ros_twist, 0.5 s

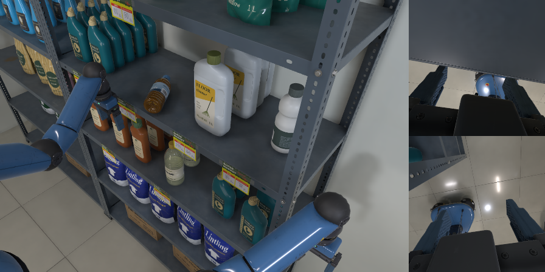R 647 -422 1143, 0 0 -100, 0 -100 0, 94. L 646 421 1164, 9 -2 -100, 2 -100 2, 94. Camera 153 -483 1944, 57 49 -66, 66 -75 0

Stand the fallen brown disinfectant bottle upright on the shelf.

right_twist: {linear: {x: -0.001, y: 0.000, z: 0.000}, angular: {x: 0.00, y: 0.00, z: 0.00}}
right_gripper: {position: 0.094}
left_twist: {linear: {x: -0.005, y: -0.035, z: 0.142}, angular: {x: -0.21, y: -0.61, z: 0.25}}
left_gripper: {position: 0.094}
